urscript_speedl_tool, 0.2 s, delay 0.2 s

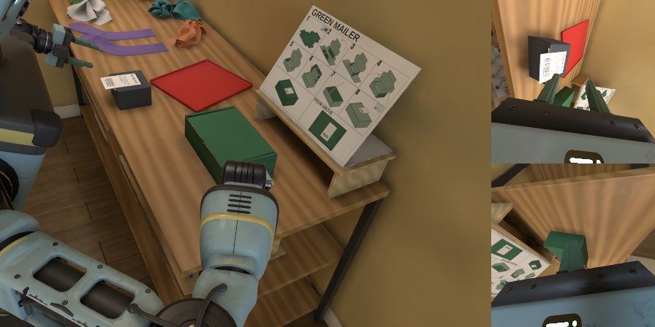R 69 610 603, 9 78 62, -80 43 -42, 0. L -412 580 1123, 81 42 42, 36 -91 20, 51. Base. Camera 747, 8 65 76, 99 -12 0

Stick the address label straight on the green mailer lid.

speedl(in_tool([0.000, 0.000, 0.000, 0.00, 0.00, 0.00]), a=5) # right
rq_move(254) # right
speedl(in_tool([0.000, 0.000, 0.000, 0.00, 0.00, 0.00]), a=5) # left
rq_move(137) # left
set_base([-0.031, -0.032, 0.00])
